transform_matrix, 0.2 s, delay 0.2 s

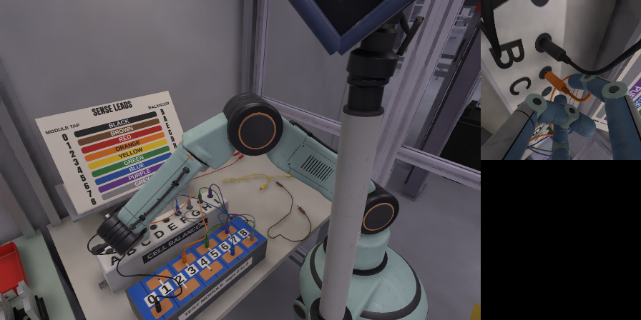R 433 416 140, 65 -29 -70, 57 -42 71, 29, tips 0 29 102, 17 9 147, -17 9 146. Base. Camera -166 573 742, 61 -58 -54, -68 -73 3
matrix: 0.497 0.569 0.655 0.433 0.860 -0.423 -0.285 0.416 0.115 0.705 -0.700 0.140; gripper: 0.029; thumb: 0.000 0.029 0.102; index: 0.017 0.009 0.147; middle: -0.017 0.009 0.146
base: 0.000 0.000 0.000

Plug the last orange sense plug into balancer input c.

matrix: 0.497 0.569 0.655 0.432 0.860 -0.423 -0.285 0.416 0.115 0.705 -0.700 0.140; gripper: 0.001; thumb: 0.000 0.028 0.101; index: -0.001 -0.001 0.138; middle: 0.001 -0.001 0.137
